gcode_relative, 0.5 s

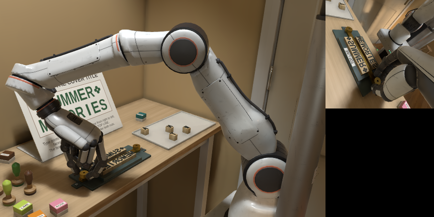R 488 239 39, 0 2 -100, -80 -59 -1, 21, tips 24 46 176, 34 88 178, 8 87 178, -14 59 80, -32 58 73. Base. Camera -209 731 571, 60 -71 -37, -75 -66 5

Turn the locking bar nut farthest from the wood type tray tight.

G91 G1 X-3.4 Y0.6 Z2.3 A-0.5 B-0.7 C63.6 S29.9
M100 (thumb) -2.1 -4.7 0.1
M100 (index) 0.0 5.9 1.0
M100 (middle) 0.0 4.9 0.0
M100 (ring) 0.2 -1.5 11.0
M100 (little) 1.7 -3.0 5.7
